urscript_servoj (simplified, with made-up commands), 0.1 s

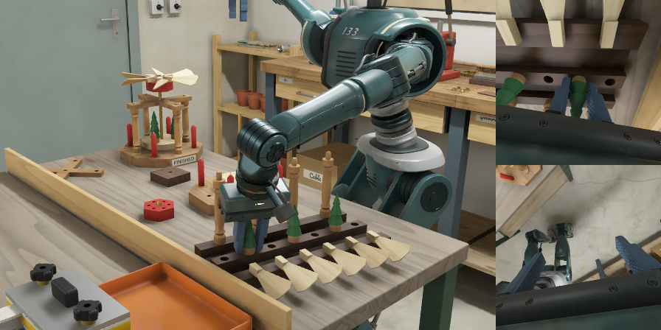R joints 160 66 -119 110 -52 115 -134, 304 -325 360, 0 0 -100, 0 -100 0, 110. L joints 93 53 -119 35 -51 83 68, 520 529 43, 1 -29 -96, 100 3 0, 26. Torso joints 365. Base. Camera 787 1428 500, -27 -91 -32, -96 28 1
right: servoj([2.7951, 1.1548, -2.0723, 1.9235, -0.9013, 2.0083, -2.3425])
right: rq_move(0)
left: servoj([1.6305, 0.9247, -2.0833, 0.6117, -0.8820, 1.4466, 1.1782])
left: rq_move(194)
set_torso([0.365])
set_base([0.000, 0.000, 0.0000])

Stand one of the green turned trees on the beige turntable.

right: servoj([2.7956, 1.1557, -2.0722, 1.9239, -0.9014, 2.0088, -2.3425])
left: servoj([1.6474, 0.9302, -2.0853, 0.6224, -0.8888, 1.4547, 1.1864])
left: rq_move(255)
